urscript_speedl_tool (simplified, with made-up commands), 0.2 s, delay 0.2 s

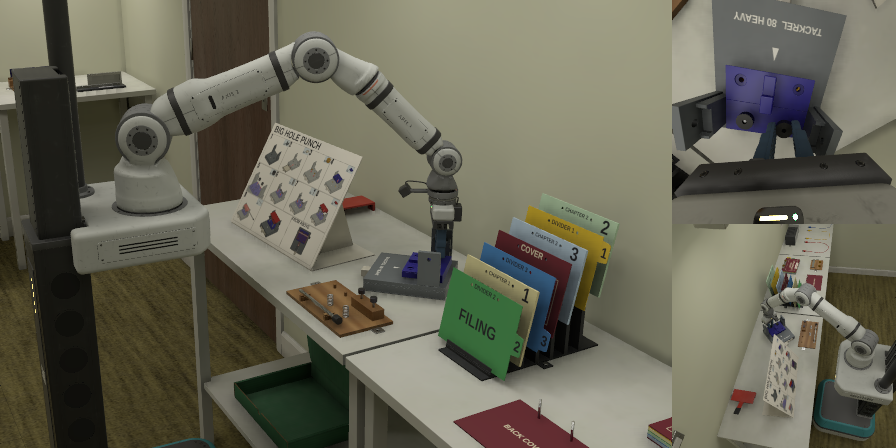R 244 774 1952, 0 100 1, 4 -1 100, 22. Base. Camera 850, 0 34 94, 100 0 0

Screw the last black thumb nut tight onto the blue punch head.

speedl(in_tool([0.000, 0.000, 0.000, 0.00, 0.00, -0.04]), a=5)
rq_move(214)
set_base([0.000, 0.000, 0.00])
